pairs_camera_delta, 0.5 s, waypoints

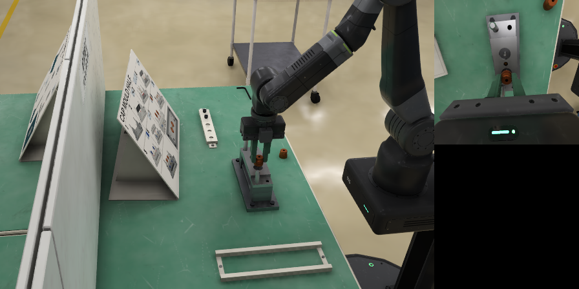R 116 35 1379, -4 82 56, 99 -5 16, 22. Base. Camera 917, 4 -83 -56

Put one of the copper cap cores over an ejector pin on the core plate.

position x=+0 y=+9 z=+7 rotation rx=+0.0 ry=-0.1 rz=+0.1 grip=-22 | base forward=+0 left=+0 turn_left=+0.0
